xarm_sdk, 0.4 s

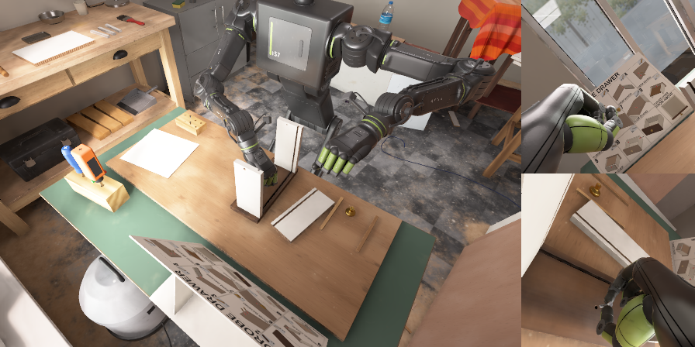R 439 156 869, 4 -4 -100, 14 99 -3, 0, tips 18 35 106, 19 53 108, 6 45 65, -10 42 58, -22 41 52. L 502 363 1103, 48 -13 -87, -84 23 -50, 0, tips 35 -65 102, 21 -42 64, 6 -40 64, -10 -38 58, -22 -37 54. Base. Camera 940 504 1594, -54 -39 -74, -60 80 1
right.set_servo_cartesian([439.1, 156.4, 869.2, -178.2, 2.8, 171.8])
right.set_gripper_position(0)
right.move_thumb(17.5, 35.0, 105.9)
right.move_index(19.3, 53.0, 107.9)
right.move_middle(6.5, 44.6, 64.7)
right.move_ring(-10.4, 41.7, 57.6)
right.move_little(-21.8, 41.2, 51.9)
left.set_servo_cartesian([502.3, 362.6, 1102.7, -150.2, 0.0, -105.2])
left.set_gripper_position(0)
left.move_thumb(34.7, -65.0, 102.2)
left.move_index(20.6, -41.9, 63.7)
left.move_middle(5.6, -39.9, 63.9)
left.move_ring(-10.2, -37.5, 58.4)
left.move_little(-22.3, -37.4, 54.4)
base.move(0.0, 0.0, 0.0)

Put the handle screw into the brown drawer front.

right.set_servo_cartesian([434.8, 153.9, 865.5, -173.8, 1.7, 172.0])
right.move_thumb(18.5, 38.8, 104.7)
right.move_index(19.1, 49.9, 106.2)
right.move_middle(6.5, 44.7, 64.7)
right.move_ring(-10.5, 41.9, 57.5)
right.move_little(-21.4, 41.2, 51.8)
left.set_servo_cartesian([502.3, 363.0, 1102.5, -150.1, 0.0, -105.2])
left.move_thumb(35.1, -65.4, 102.7)
left.move_index(20.6, -41.8, 64.1)
left.move_middle(5.4, -39.9, 64.2)
left.move_ring(-10.3, -37.8, 58.1)
left.move_little(-21.9, -37.1, 54.8)
